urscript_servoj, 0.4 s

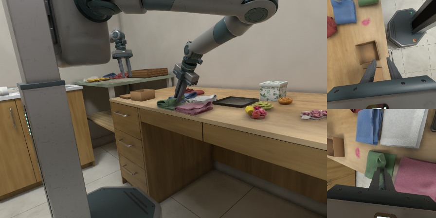R joints 78 49 -107 126 74 -44 78, 449 -102 778, 0 50 -86, 0 -86 -50, 12. L joints 81 77 -85 133 93 -79 -35, 416 338 901, 0 -21 -98, -100 0 0, 40. Torso joints 666. Base. Camera -209 -832 962, 59 77 -23, 78 -62 -9
servoj([1.3568, 0.8597, -1.8666, 2.1929, 1.2844, -0.7715, 1.3571]) # right
rq_move(231) # right
servoj([1.4171, 1.3445, -1.4829, 2.3168, 1.6226, -1.3785, -0.6154]) # left
rq_move(176) # left
set_torso([0.666])
set_base([0.000, 0.000, 0.0000])

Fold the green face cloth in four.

servoj([1.3376, 0.8732, -1.8769, 2.1785, 1.2844, -0.7556, 1.3171]) # right
rq_move(239) # right
set_base([0.000, 0.000, 0.0001])
